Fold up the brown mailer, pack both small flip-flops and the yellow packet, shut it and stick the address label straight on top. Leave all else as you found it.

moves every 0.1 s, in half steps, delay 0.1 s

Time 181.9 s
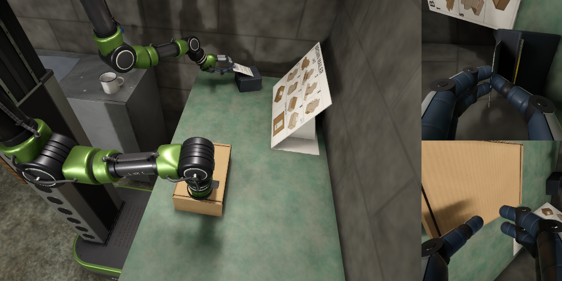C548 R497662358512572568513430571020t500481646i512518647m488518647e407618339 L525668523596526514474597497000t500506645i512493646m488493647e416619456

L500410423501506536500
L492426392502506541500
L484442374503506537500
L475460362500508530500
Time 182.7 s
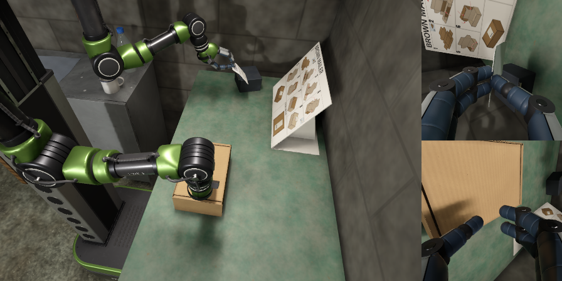C548 R497662358512572568513430571020t500481646i512518647m488518647e407618339 L520650487582556508444583500000t500506645i512493646m488493647e405619448

L464492357497508510500
L463496358497508508500
L460498359498510506500
L460500359498510503500
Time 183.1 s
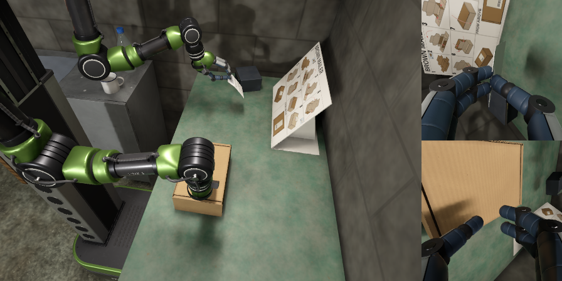C548 R497662358512572569513430571020t500481646i512518647m488518647e407618339 L515649463579561505439579501000t500506645i512493646m488493647e397618448

L460502359496510502500
L457506359496510499500
L457506359495510496500
L454508360496510495500
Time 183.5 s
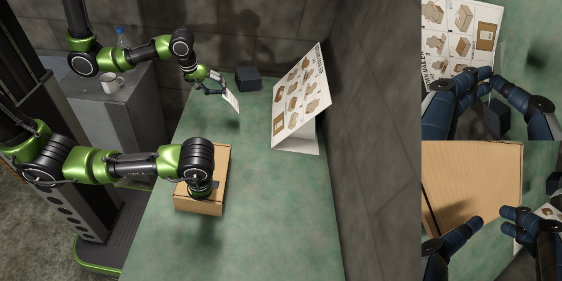C548 R497662358512572569513430571020t500481646i512518647m488518647e407618339 L508649440579562501438579503000t500506645i512493646m488493647e391617453

L454510360496510492500
L454512360494512491500
L452514360494512488500
L450516362493512485500
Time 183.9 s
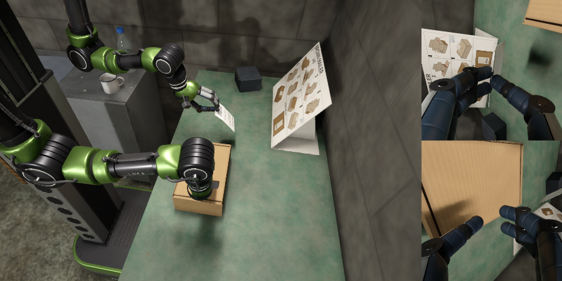C548 R497662358512572569513430571020t500481646i512518647m488518647e407618339 L501651417581558496442581505000t500506645i512493646m488493647e392617460

L450518362494512481500
L448524362493512475500
L447528366494512468500
L445534380492512457500
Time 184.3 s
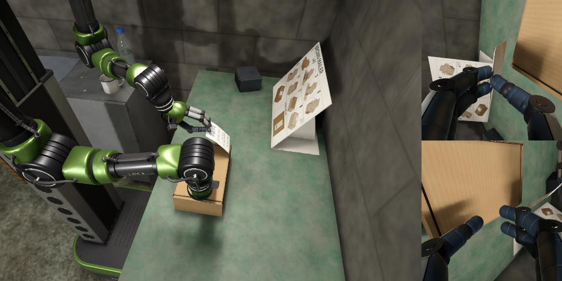C548 R497662358512572568513430571020t500481646i512518647m488518647e407618339 L494654394587548491452588506000t500506645i512493646m488493647e398618463

L448536402492512454500
L461526439492510467500
L478514469
hold
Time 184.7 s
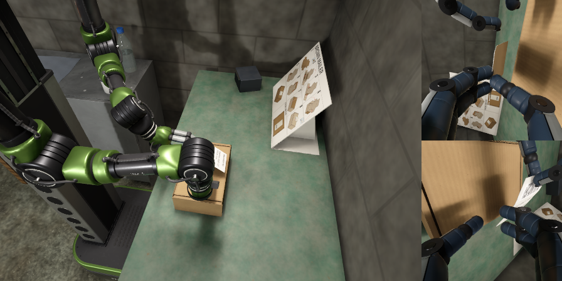C548 R497662358512572569513430571020t500481646i512518647m488518647e407618339 L487658379595527485473596505000t500506645i512493646m488493647e402618464

hold
hold
L494520501
L489538502
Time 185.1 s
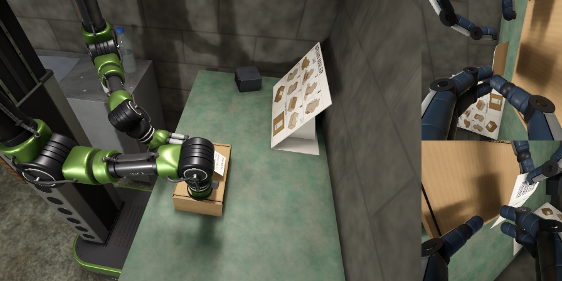C548 R497662358512572569513430571020t500481646i512518647m488518647e407618339 L487658378595526484474597504000t500506645i512493646m488493647e402618464

L485546504501502506500
L483542503503502512500
L482536504505500521500
R498500506 L480532503506500529500
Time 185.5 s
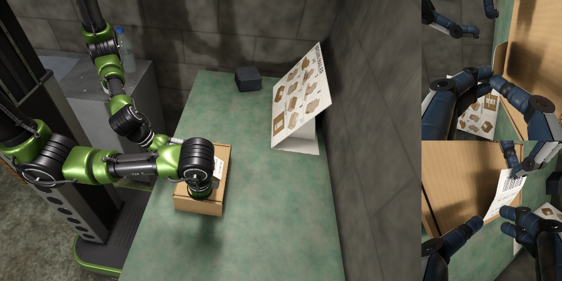C548 R497662358512572569513430571020t500481646i512518647m488518647e407618339 L484666378594530483471595505000t500506645i512493646m488493647e402618464

R499508529501500508500 L483528503507500538500
R498516556504500515500 L489524502508500543500
R500520574505500521500 L497518500508500546500
R498524580503500522500 L501516498508500546500
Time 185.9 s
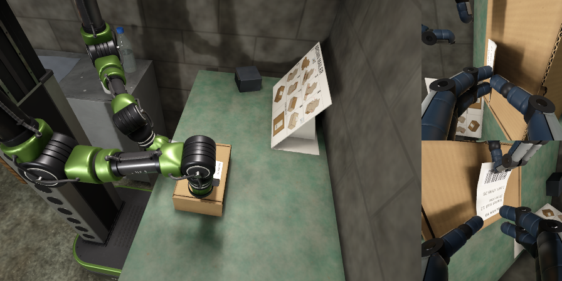C548 R497663364508572569516430570020t500481646i512518647m488518647e410617340 L482671379586550485451587509000t500506645i512493646m488493647e403618461

R499532579 L503512500508500546500
R498540573 L504508498508500546500
R498542550 L503504500506500532500
R495538526
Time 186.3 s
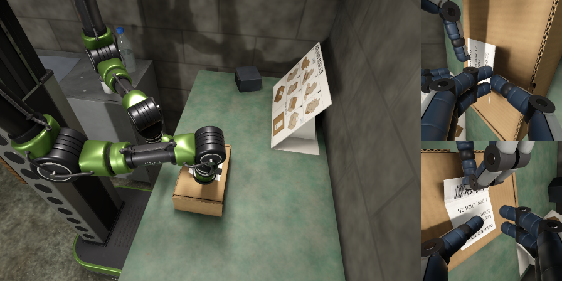C548 R497669377502571570522431569020t500481646i512518647m488518647e413616343 L482674379569571488430571512000t500506645i512493646m488493647e406619453

R497532508
R498526503 Lt500495498i500505498m500506498
R499516502 Lt500498499i500502499m500502499
Rt500499500 Lt500501500i500499500m500499500
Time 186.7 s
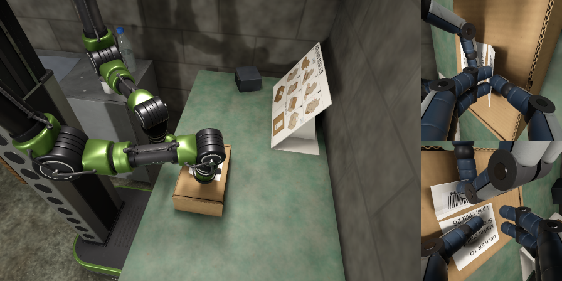C548 R497674379502571570522431569018t500482645i512518647m488518647e413616343 L482674379566574488427567513000t500507645i512493646m488493647e407619452

Lt500502500i500498500m500497500
Rt500497501 Lt500503500i500496500m500496500
R497502500t500496501 Lt500504500i500495500m500495500
Rt500495502 Lt500510500i500492500m500492500
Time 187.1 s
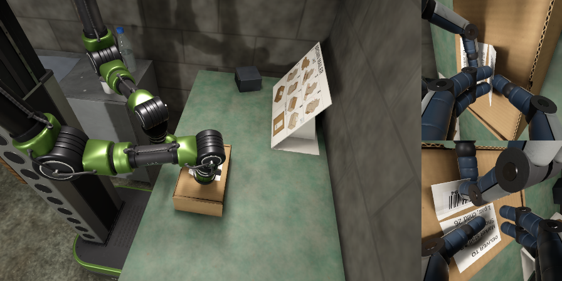C548 R497675379502571570522431569017t500484644i512518647m488518647e413616343 L483674379566574489427567513002t500510645i512490646m488490647e407619452

Rt500494502 Lt500510500
Lt500509499
Rt500493502 Lt500506499
L494498501500500503500t500504499i500498500m500498500
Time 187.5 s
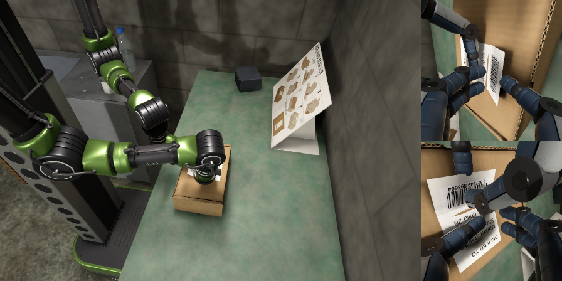C548 R497675379502571570522431569017t500484645i512518647m488518647e413616343 L483674379566574489427567513020t500520645i512484646m488484647e407619452

Rt500492502 L492496501500500507500
L486492502502500511500t500501500
Rt500491502 L472492504
L457492508t500499501
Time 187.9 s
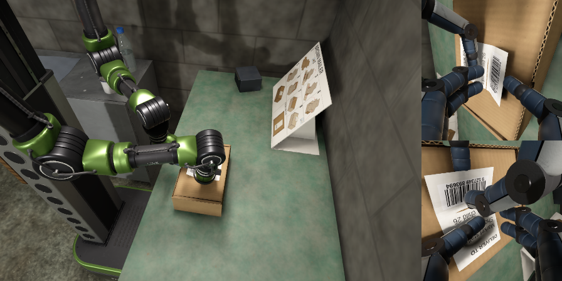C548 R497675379502571570522431569018t500483645i512518647m488518647e413616343 L482674379564576489425565513024t500523645i512482646m488482647e407619452

Rt500491503 L439492512500500500500t500498500
R499500502t500490503 L436486520499500494500t500497500
R500486500t500490503 L456472547
R500472500t500490503 L483456577t500498500
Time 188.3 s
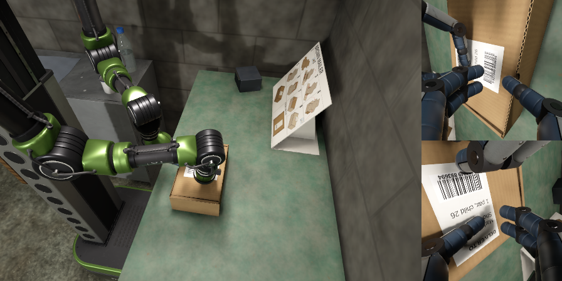C548 R497674379503571570522431569019t500482645i512518647m488518647e413616343 L473672381564576489425565513022t500521645i512482646m488482647e403619459

R510466497 L508446600
R521470495t500499500 L521448610
R533484492t500506498 L530456614
R539498491t500507498 L539466616
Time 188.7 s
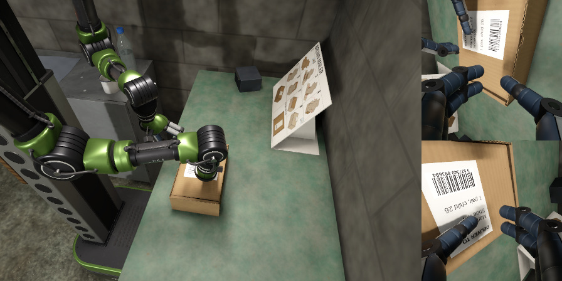C548 R499670378502571570522431569027t500474647i512518647m488518647e416615343 L474664397564576488425565513020t500519645i512482646m488482647e393616466

R532514494 L545472615
R521522495 L546476609
R507528498 L533482577
R501524498 L516490542
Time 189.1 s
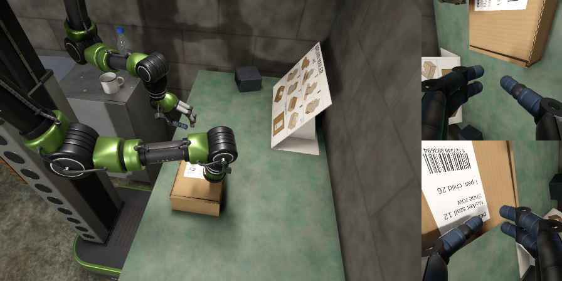C548 R504672377502571570522431569021t500480646i512518647m488518647e421614343 L481659416564576488425565513020t500519645i512482646m488482647e384615463

R498518499
R498506499
R497488500
R497470500
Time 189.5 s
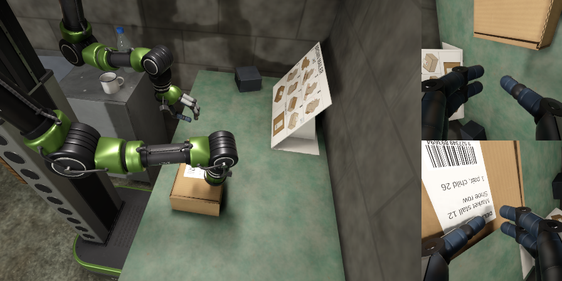C548 R504675377502571570522431569018t500483645i512518647m488518647e421614343 L483658419565576489426566513020t500519645i512482646m488482647e384615462

R490464503
R478466503
R448478509
R423488513
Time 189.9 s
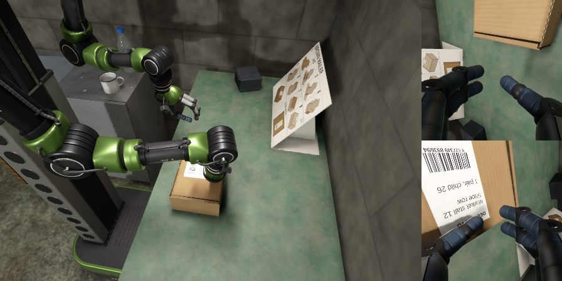C548 R502669378503571570522431569020t500481646i512518647m488518647e417615343 L483658419565576489426566513020t500519645i512482646m488482647e384615463

R411500516
R414512516
R437522511
R462530507
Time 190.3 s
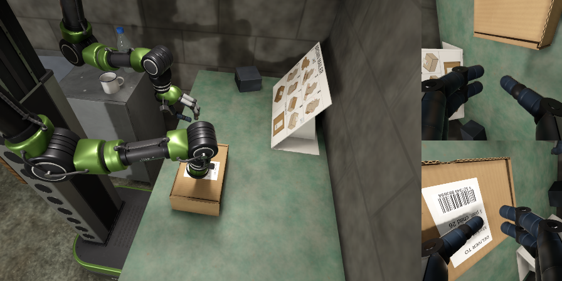C548 R489670380503572570522431569020t500481646i512518647m488518647e404618342 L483658419565575489426566513020t500519645i512482646m488482647e384615462

R483532503
R492530501
hold
R497506500
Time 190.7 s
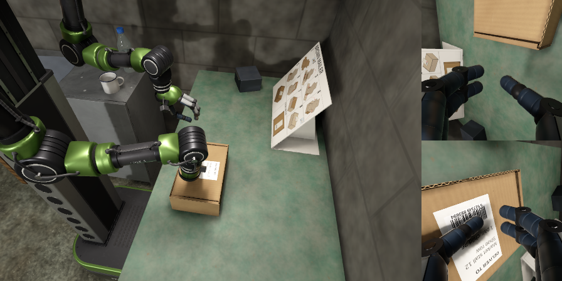C548 R486675381502571570522431569019t500482645i512518647m488518647e403618342 L483658419565576489426566513020t500519645i512482646m488482647e384615462

R497488500
R497466498t500496501i500501500m500501500
R495434484498500489500t500496501
R488412462497500478500t500496500i500504500m500504500
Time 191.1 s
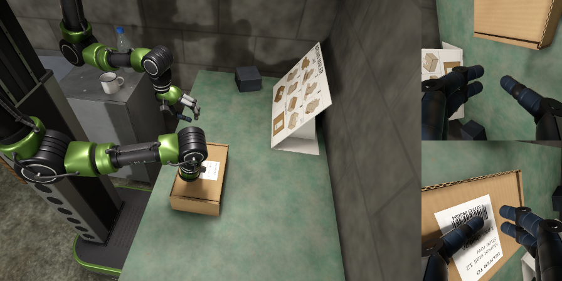C548 R486672380503571570522431569021t500480646i512518647m488518647e402618342 L483658419565576489426566513020t500519645i512482646m488482647e384615462

R481412431494500471500t500493500i500508500m500507500
R477424406495500469500t500497500i500504500m500504500
R475436389495500469500t500491500i500510500m500510500
R475446389496500472500t500491500i500509500m500510500
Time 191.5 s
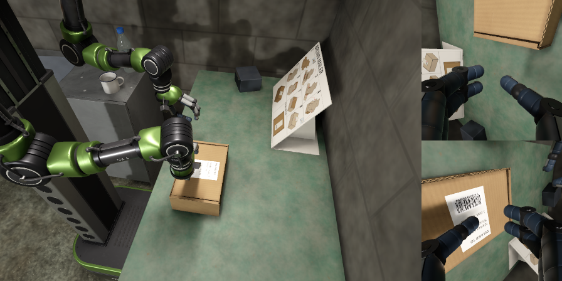C548 R483658369514572568511431571032t500475646i512524647m488524647e391619341 L483658419565575489426566513020t500519645i512482646m488482647e384615462

R482462420495500479500m500508500
hold
hold
hold
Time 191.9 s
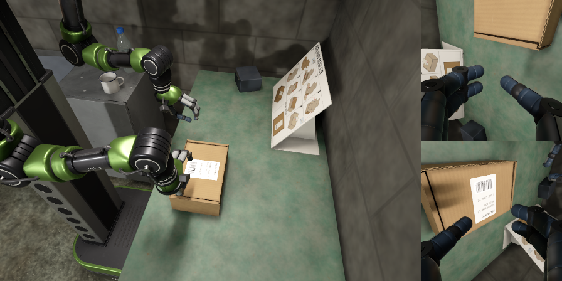C548 R481653356522571567503431572049t500466646i512532647m488533647e385619341 L483658419565575489426566513020t500519645i512482646m488482647e384615462

hold
hold
hold
hold
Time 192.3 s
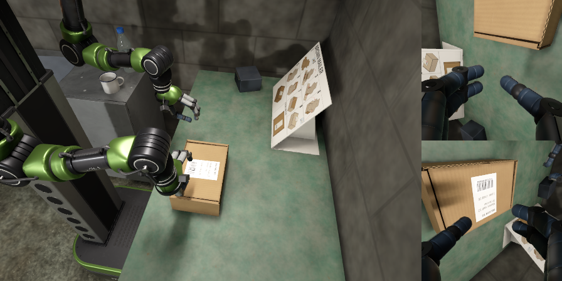C548 R481653356522571567503431573050t500466646i512533647m488533647e385619341 L483658419565576489426566513020t500519645i512482646m488482647e384615462

R497498500
hold
hold
hold
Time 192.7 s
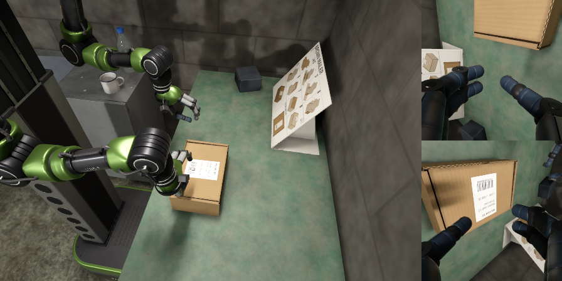C548 R481652356522571567503431573050t500466646i512533647m488533647e385619341 L483658419565576489426566513020t500519645i512482646m488482647e384615462

hold
hold
hold
hold
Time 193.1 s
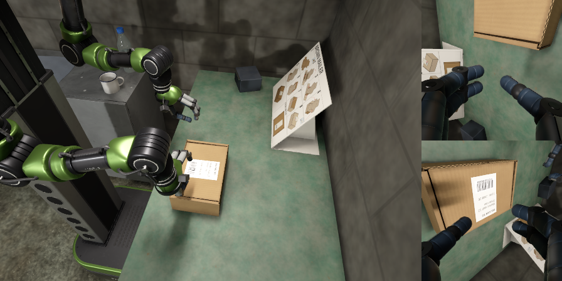C548 R481652356522571567503431573050t500466646i512533647m488533647e385619341 L483658419565576489426566513020t500519645i512482646m488482647e384615462

done
